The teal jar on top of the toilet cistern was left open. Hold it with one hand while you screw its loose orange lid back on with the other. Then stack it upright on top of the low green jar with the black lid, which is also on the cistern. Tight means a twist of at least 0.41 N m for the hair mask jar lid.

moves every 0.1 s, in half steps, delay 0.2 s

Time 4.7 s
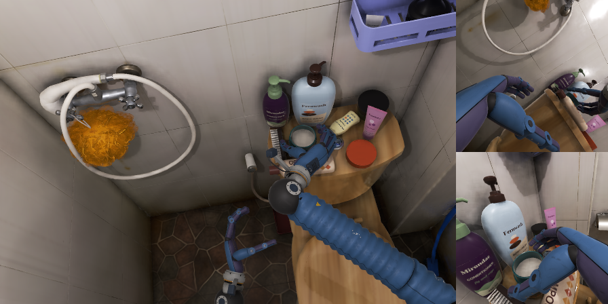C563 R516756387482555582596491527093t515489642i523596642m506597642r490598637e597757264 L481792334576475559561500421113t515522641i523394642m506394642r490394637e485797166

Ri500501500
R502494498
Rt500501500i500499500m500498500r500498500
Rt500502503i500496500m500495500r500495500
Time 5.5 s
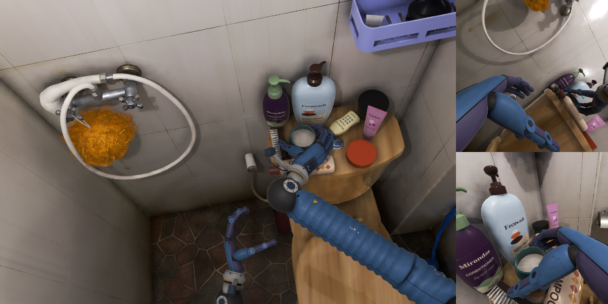C563 R515758388483556581596491527091t515488643i523594642m506593642r490594637e597755266 L481792333576475559561500421113t515522641i523394642m506394642r490394637e485797166

Ri500495500m500501500r500495500
Ri500495500m500502500r500495500
Rt500505499i500495500r500495500
Rt500504502i500499500m500498500r500499500
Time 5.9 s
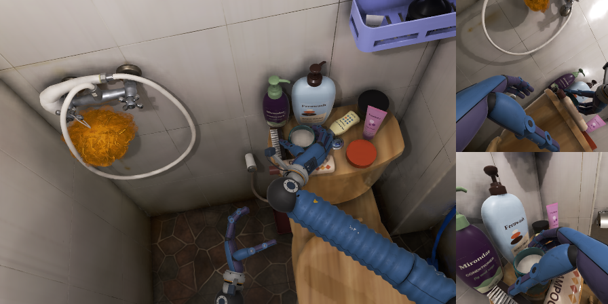C563 R515758388483556581596491527084t515490643i523589642m506589642r490588637e597755266 L481792333576475559561500421113t515522641i523394642m506394642r490394637e485797166

Rt500511504i500495499m500496499
Rt500518505i499490499m500494499r500498500
Rt500519504i499489499m500494499r500497500
Ri499488499m500494499r500496500
Rt500516503m500493499
hold
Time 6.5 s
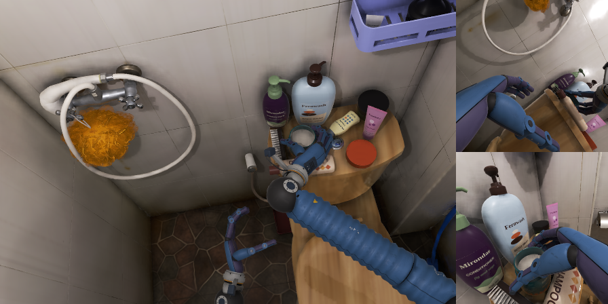C563 R515758388483556581596491527080t515493643i523588642m506590642r490589638e597755266 L481792333576475559561500421113t515522641i523394642m506394642r490394637e485797166

hold
R502486498
R502472498
R502446498
R501428492
R490428469500496500500e501490510
